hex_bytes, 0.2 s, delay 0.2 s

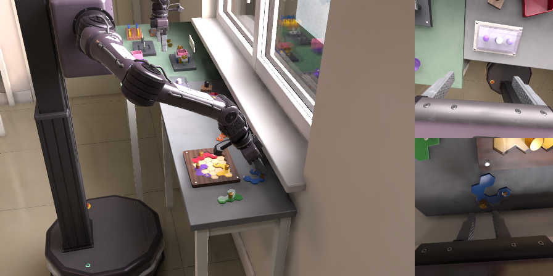R 185 877 1201, 51 85 12, -22 0 97, 32. L -194 702 1860, 0 100 0, 25 0 -97, 110. Base. Camera 936, 0 54 84, 100 -1 0

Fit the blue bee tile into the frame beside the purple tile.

800800800800800800B53800800800800800800000800800800
